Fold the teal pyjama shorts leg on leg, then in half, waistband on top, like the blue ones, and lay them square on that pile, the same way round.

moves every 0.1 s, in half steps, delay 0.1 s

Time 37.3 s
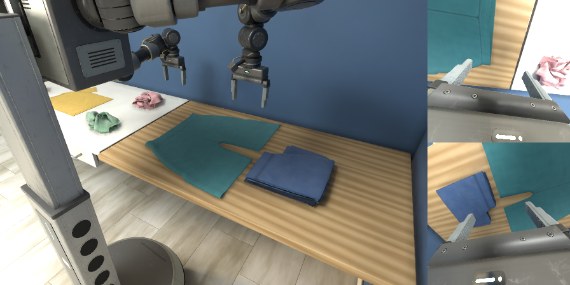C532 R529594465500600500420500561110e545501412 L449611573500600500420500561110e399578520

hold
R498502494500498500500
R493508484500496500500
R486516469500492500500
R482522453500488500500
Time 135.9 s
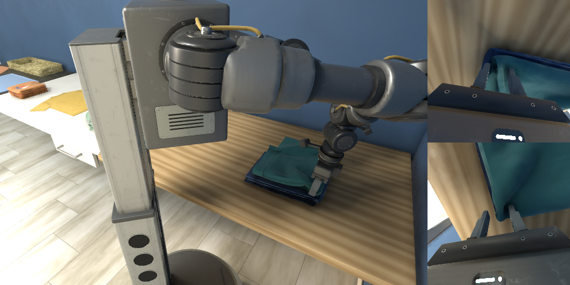C532 R579649409488599507554500584042e588543354 L612649461490599511446504416038e559555460

R491498486 L509498516508500496500
R491496488 L507496512508502496500
R494494492 L504496508
R496496494 L502496504
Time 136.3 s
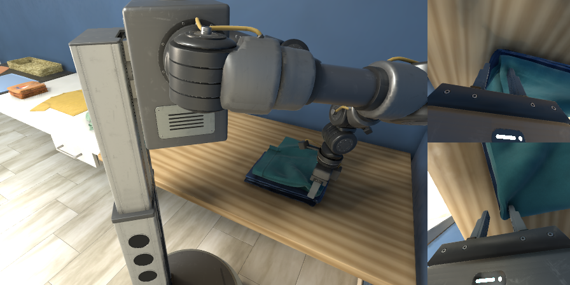C532 R578648406488599507554500584042e588543352 L614648463494598517446511417038e559555459

hold
hold
hold
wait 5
R500488500500500498528 L498490500500500496532
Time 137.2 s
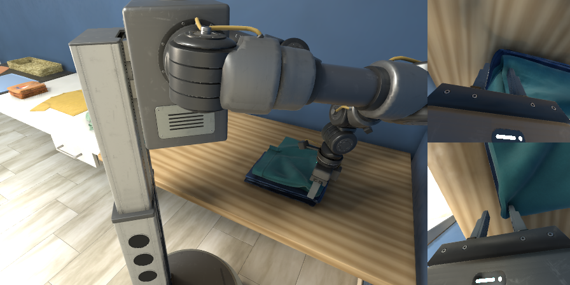C532 R577648406488599507554500584042e588543351 L614648464494598517445512417038e559554460

R500476500498500496500 L498476500498500494500
R498456502496500494500e504460508 L500454502498500494500e517450559
R494444504496498494500e505448512 L496442502496500496500e513446565
R486432509496500494500 L494430502494500496500
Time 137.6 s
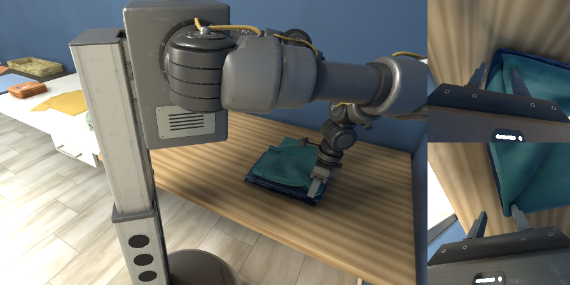C532 R577644406490599506554500584061e588539352 L614644464497599517446513417058e562548467

R477428515496500494500 L492424502490500496500
R463432526496500494500 L488430503490500498500
R454440534498500494500 L484440505492498500500
R446446539498500496500 L484448505492498500500
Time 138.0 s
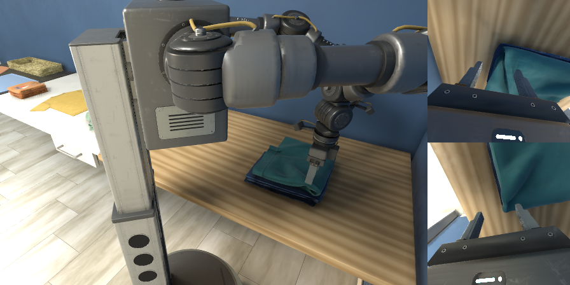C532 R573631409494600504553500585070e588529356 L613630464500599512446510416070e563536481

R442448543498500498500 L484450505492500500500
R442450541498500498500 L484450507494500500500
R442452541498500498500 L484452507494500500500e492458536
R440452543498500498500 L486452507494500500500
